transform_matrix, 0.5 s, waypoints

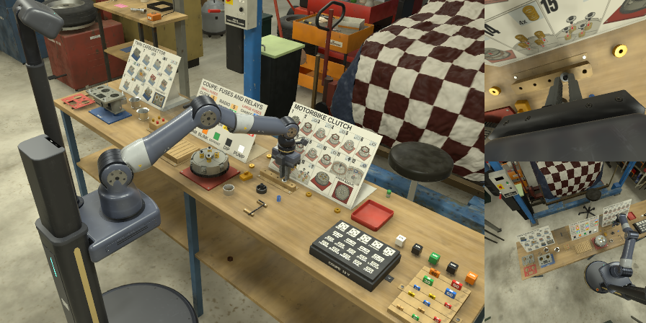R 634 -292 50, 0 1 -100, 0 -100 -1, 14. Base. Camera -565 -1216 1099, 60 58 -55, 70 -72 0
matrix: 1.000 -0.002 0.005 0.634 -0.002 -1.000 0.008 -0.292 0.005 -0.008 -1.000 0.050; gripper: 0.014
base: 0.000 0.000 0.000

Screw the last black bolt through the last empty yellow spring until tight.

matrix: 1.000 -0.002 0.007 0.633 -0.002 -1.000 0.008 -0.293 0.007 -0.008 -1.000 0.043
